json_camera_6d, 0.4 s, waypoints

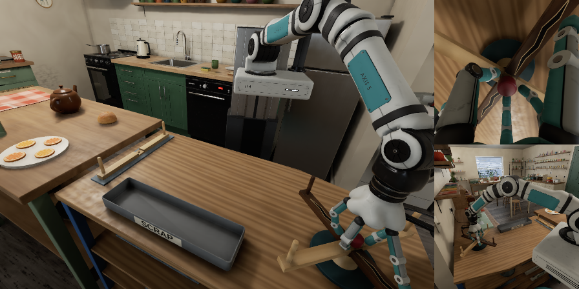R 327 222 475, -4 85 52, -99 -10 8, 48, tips 0 -32 146, 111 -36 131, 19 26 147, -18 26 147, -112 -37 129. Camera 510, 4 -85 -52
{"arm": {"position": [0.327, 0.222, 0.475], "rotation": [-0.121, 0.513, -0.850, -0.992, -0.100, 0.081], "gripper": 0.048, "thumb": [0.000, -0.032, 0.146], "index": [0.111, -0.036, 0.131], "middle": [0.019, 0.026, 0.147], "ring": [-0.018, 0.026, 0.147], "little": [-0.112, -0.037, 0.129]}}

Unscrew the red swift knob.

{"arm": {"position": [0.327, 0.222, 0.474], "rotation": [-0.820, 0.270, -0.504, -0.571, -0.450, 0.687], "gripper": 0.038, "thumb": [0.000, -0.027, 0.146], "index": [0.113, -0.037, 0.129], "middle": [0.015, 0.021, 0.147], "ring": [-0.014, 0.021, 0.147], "little": [-0.112, -0.037, 0.129]}}
